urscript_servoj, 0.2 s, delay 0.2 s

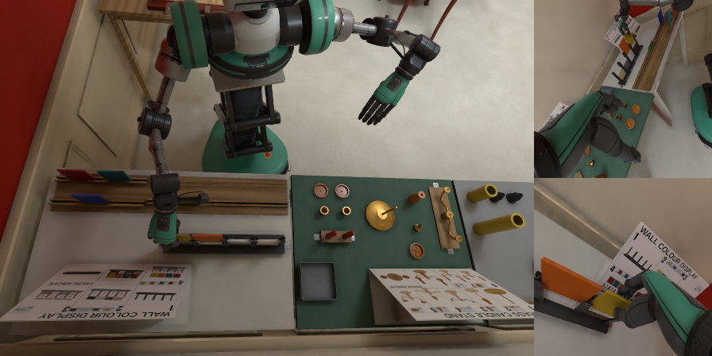R joints 40 33 -7 95 18 -90 25, 590 -375 166, 1 -3 -100, 93 -37 2, 12, tips 16 32 124, 25 58 126, 6 60 125, -10 43 56, -22 41 51. L joints -9 71 46 123 109 -92 -25, 347 333 307, 0 -1 -100, -58 81 -1, 90, tips 15 6 125, 21 -99 125, 4 -99 125, -12 -100 122, -28 -100 105. Torso joints 269. Base. Camera 774 -224 1083, -31 18 -93, 26 96 10
servoj([0.6898, 0.5709, -0.1189, 1.6499, 0.3193, -1.5773, 0.4363]) # right
rq_move(223) # right
set_thumb([0.016, 0.032, 0.124]) # right
set_index([0.025, 0.058, 0.126]) # right
set_middle([0.006, 0.060, 0.125]) # right
set_ring([-0.010, 0.043, 0.056]) # right
set_little([-0.022, 0.041, 0.051]) # right
servoj([-0.1562, 1.2478, 0.8103, 2.1398, 1.9037, -1.6101, -0.4381]) # left
rq_move(16) # left
set_thumb([0.015, 0.006, 0.125]) # left
set_index([0.021, -0.099, 0.125]) # left
set_middle([0.004, -0.099, 0.125]) # left
set_ring([-0.012, -0.100, 0.122]) # left
set_little([-0.028, -0.100, 0.105]) # left
set_torso([0.269])
set_base([0.000, 0.000, 0.0000])

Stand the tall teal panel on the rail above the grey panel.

servoj([0.7479, 0.5857, -0.1068, 1.6734, 0.3427, -1.6565, 0.4195]) # right
rq_move(165) # right
set_thumb([0.015, 0.023, 0.124]) # right
set_index([0.024, 0.071, 0.126]) # right
set_middle([0.006, 0.071, 0.125]) # right
set_ring([-0.010, 0.040, 0.065]) # right
set_little([-0.021, 0.039, 0.059]) # right
servoj([-0.1563, 1.2468, 0.8111, 2.1405, 1.9034, -1.6110, -0.4380]) # left
set_ring([-0.013, -0.100, 0.122]) # left
